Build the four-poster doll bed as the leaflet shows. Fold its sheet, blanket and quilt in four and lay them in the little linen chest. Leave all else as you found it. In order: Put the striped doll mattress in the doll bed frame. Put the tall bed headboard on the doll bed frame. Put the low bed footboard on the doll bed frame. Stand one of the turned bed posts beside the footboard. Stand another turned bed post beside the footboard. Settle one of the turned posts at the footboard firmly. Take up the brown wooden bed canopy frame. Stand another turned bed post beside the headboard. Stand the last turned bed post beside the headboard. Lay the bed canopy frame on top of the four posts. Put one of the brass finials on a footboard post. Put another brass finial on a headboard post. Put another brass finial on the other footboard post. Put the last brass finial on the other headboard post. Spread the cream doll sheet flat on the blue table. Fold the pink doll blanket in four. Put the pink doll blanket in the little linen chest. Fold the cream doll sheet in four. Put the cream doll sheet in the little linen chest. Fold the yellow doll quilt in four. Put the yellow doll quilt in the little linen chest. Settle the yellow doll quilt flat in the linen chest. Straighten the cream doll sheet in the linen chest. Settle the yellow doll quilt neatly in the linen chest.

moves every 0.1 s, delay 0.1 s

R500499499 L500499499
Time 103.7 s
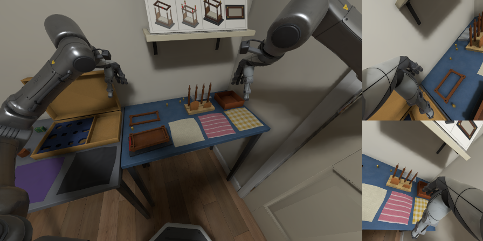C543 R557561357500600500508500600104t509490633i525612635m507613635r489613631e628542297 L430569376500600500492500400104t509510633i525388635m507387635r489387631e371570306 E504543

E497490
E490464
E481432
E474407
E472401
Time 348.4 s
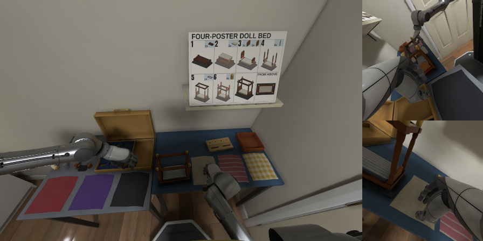C546 R538690317493600500496500600028t515528635i526572636m507573635r489543571e576648211 L431658320501600500400501491028t515471634i525427636m506427635r489426631e349567266 E496545

R500512500
hold
R501502499
hold
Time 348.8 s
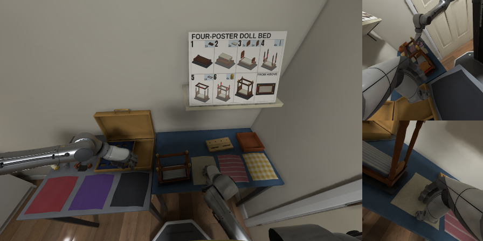C546 R537694317493600500496500600028t515528635i526572636m507573635r489543571e575648211 L431658320501600500400501491028t515471634i525427636m506427635r489426631e349567266 E496545

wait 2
R501501499
R501502499
R501503499
R500503499
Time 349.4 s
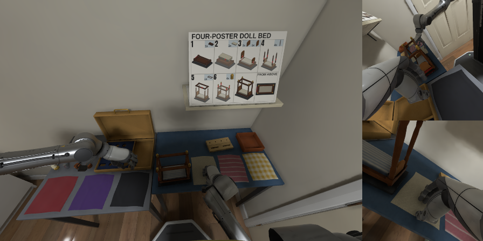C546 R537695317493600500496500600028t515528635i526572636m507573635r489543571e575648210 L431658320501600500400501491028t515471634i525427636m506427635r489426631e349567266 E496545

R500503499
R500502499t500502500i500498500m500498500
R501503499t501505499
Rt501510498i499495499m499497499r500501498
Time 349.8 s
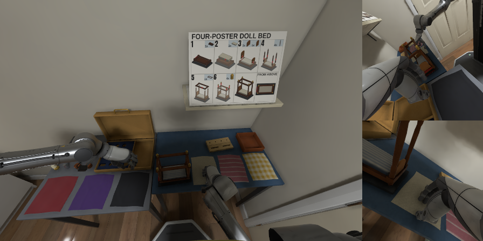C546 R537696317493600500496500600025t515530634i526571636m507571635r489543571e575648211 L431658320501600500400501491028t515471634i525427636m506427635r489426631e350567266 E496545

R501502499t501510498m499497499r500500497
Rt500508498i499496499m500497499r500500497
Rt500510497i499495499m500495499r500500497
R501501499t500507498i500496499r500500497
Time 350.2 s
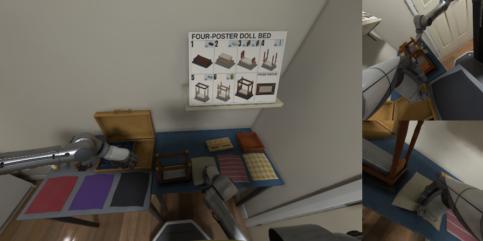C546 R537696317493600500496500600008t517541632i525565634m507566633r489544567e575648210 L431658320501600500400501491028t515471634i525427636m506427635r489426631e350567266 E496545

R501502499t499502499m500498500r500500497
Rt499497501i501500500m500501501r500501497
Rt498495502i500502501r500501497
R501502499t498495502m500503502r500501498
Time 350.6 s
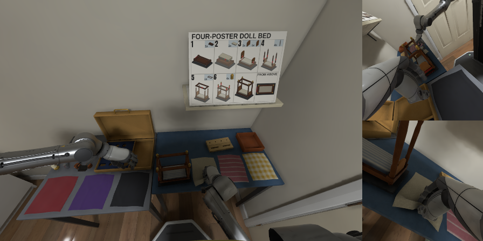C546 R537696317493600500496500600005t517542632i525563634m506564633r489544563e575648211 L431658320501600500400501491028t515471634i525427636m506427635r489426631e350567266 E496545

Rt499496502r500501500
Rt499496501i501502501r500500502
Rt499496501i501502501r500499503
Rt499495502r500498508
R501502499t499498501
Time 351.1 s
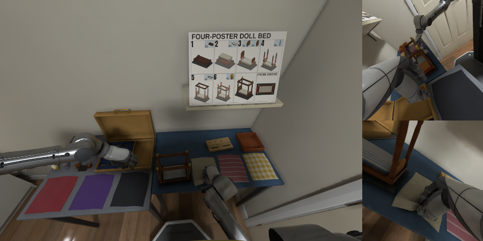C546 R537696317493600500497500600009t517540633i525564635m506565633r489544567e575648211 L431658320501600500400501491028t515471634i525427636m506427635r489426631e350568267 E496545

Rt500504499i500499499m500500501r500500502
Rt500509497i499496499m500497499r500500497
Rt501511497i499495499m500496499
Rt501516494i499492498m500493498r500500497
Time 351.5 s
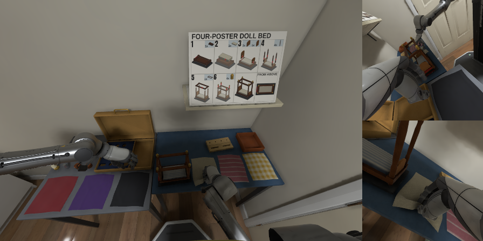C546 R537696317493600500496500600000t518547631i525561634m506562633r489543568e575648211 L431658320501600500400501491028t515471634i525427636m506427635r489426631e350567266 E496545

Rt501515493i499492497m500493497r500500497
Rt501517493i499490497m500493498r500501497
R501502499t501516493r500501497
Rt501517492i498489496m499494497r500501497
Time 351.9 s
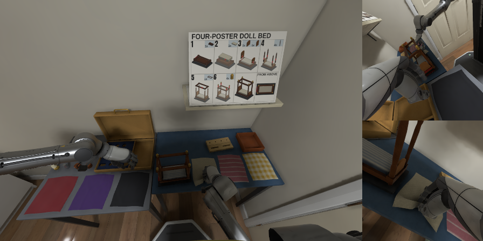C546 R537696317493600500497500600000t518548631i526561634m507558633r489544564e575648211 L431658320501600500400501491028t515471634i525427636m506427635r489426631e349567267 E496545

Rt501518492i497488496m499493497r500501497
Rt501519492
Rt501519492r500501499
Rt502520491m500493497r500502499
Rt502520490i498487495m500492496
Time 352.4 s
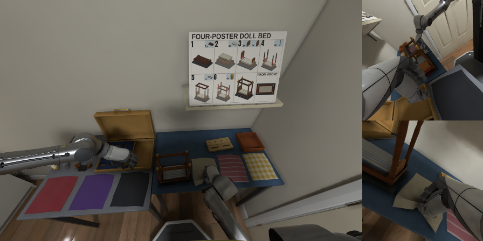C546 R537696317492600500497499600000t518548632i525560635m507558633r489547560e575648211 L431658320501600500400501491028t515471634i525427636m506427635r489426631e350567267 E496545

Rt502520490
Rt502520490
Rt502520490
Rt502520490
R501499499500500500500t502520490
R501497500t502520490
R500494500t502520490
R500490501500500499500t502520490
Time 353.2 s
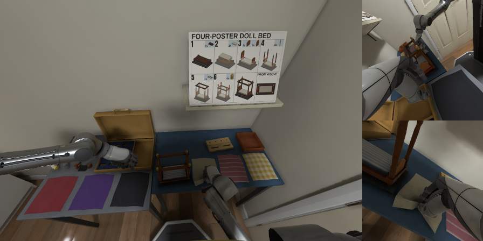C546 R537695317492600500497499600000t518548632i525560635m507558633r489547560e575648211 L431658320501600500400501491028t515471634i525427636m506427635r489426631e349567266 E496545

R500487501t502520490
R501485501t502520490
R501485501t502520490
R501486503499500500500t502520490
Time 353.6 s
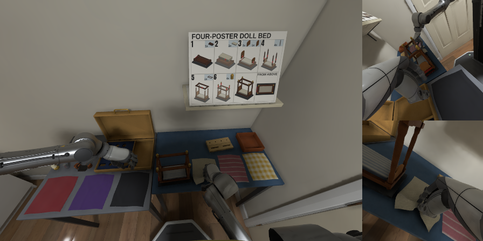C546 R537689318493600500497500600000t518548632i525560635m507558633r489547560e575648212 L431658320501600500400501491028t515471634i525427636m506427635r489426631e350567266 E496545

R501487505t502520490
R501488507497500500500t502520490
R501490509496500500500t502520490
R500491511495500500500t502520490
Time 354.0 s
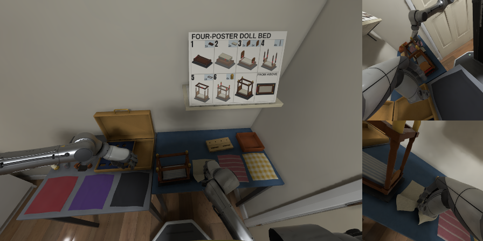C546 R537685321493600497497503600000t518548632i525560635m507558633r489547560e575649218 L431658320501600500400501491028t515471634i525427636m506427635r489426631e349567266 E496545

R500491511495500500500t502520490
R500491511495500500500t502520490
R501491511495500499500t502520491
R501492511495499499500t502520491
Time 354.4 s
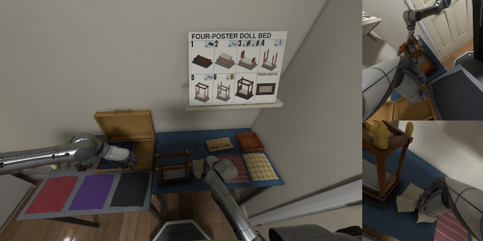C546 R537681325494599489497510599000t518548632i525561635m507558633r489547560e574651227 L431658320501600500400501491028t515471634i525427636m506427635r489426631e349567266 E496545

R500493509496499500500t502520490
R501496506t502520490m499491496
R501498502t502520490
Rt502520490
